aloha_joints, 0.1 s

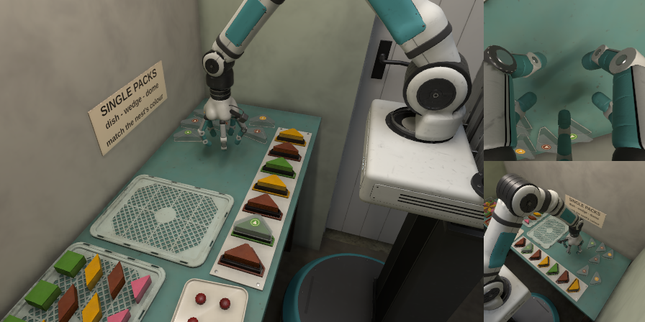R joints 5 36 107 0 37 -13, 571 -45 74, -1 0 -100, 99 13 -1, 74, tips 0 -45 147, 43 -14 147, 26 37 147, -26 37 146, -43 -14 146. Torso joints 717. Base. Camera 234 736 662, 26 -74 -62, -94 -33 0
[0.092, 0.628, 1.869, 0.005, 0.650, -0.229, 0.47, 0.000, -0.045, 0.147, 0.043, -0.014, 0.147, 0.026, 0.037, 0.147, -0.026, 0.037, 0.146, -0.043, -0.014, 0.146, 0.717, 0.000, 0.000, 0.000]

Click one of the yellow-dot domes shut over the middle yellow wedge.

[0.178, 0.710, 1.715, 0.010, 0.716, -0.291, 0.47, 0.000, -0.045, 0.147, 0.042, -0.014, 0.147, 0.026, 0.037, 0.146, -0.027, 0.037, 0.147, -0.043, -0.014, 0.146, 0.717, 0.000, 0.000, 0.000]
